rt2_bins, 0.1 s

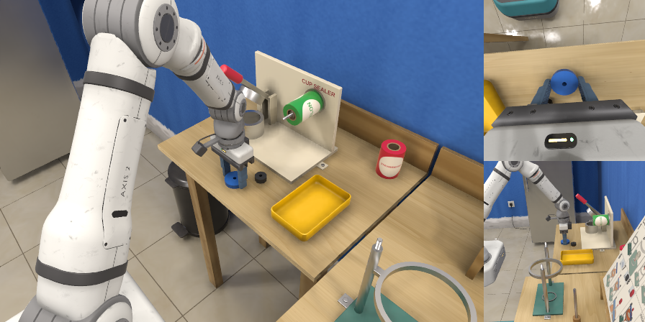R 516 240 15, 0 0 -100, -1 100 0, 53. Base. Camera 101 -325 697, 46 59 -67, 75 -66 -6

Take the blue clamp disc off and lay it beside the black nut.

0 128 128 128 128 128 128 97 128 128 128
